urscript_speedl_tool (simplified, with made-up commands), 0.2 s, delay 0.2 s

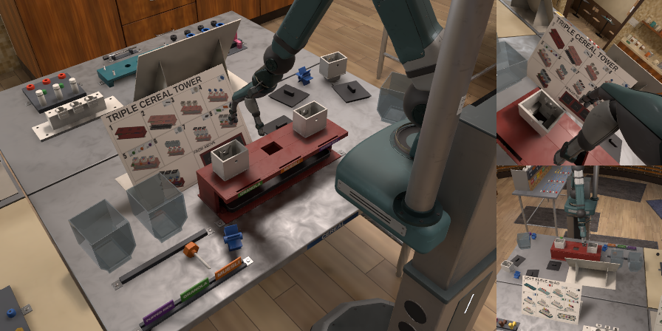R -36 780 1051, 1 98 -20, -69 15 71, 96, tips 15 -10 123, 21 104 125, 4 104 125. Base. Camera 1811, -3 66 75, 100 4 0

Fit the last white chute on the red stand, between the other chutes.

speedl(in_tool([-0.253, 0.003, -0.008, 0.11, -0.17, 0.18]), a=5)
rq_move(0)
set_thumb([0.000, 0.000, 0.000])
set_index([0.000, 0.000, 0.000])
set_middle([0.000, 0.000, 0.000])
set_base([0.000, 0.000, 0.00])
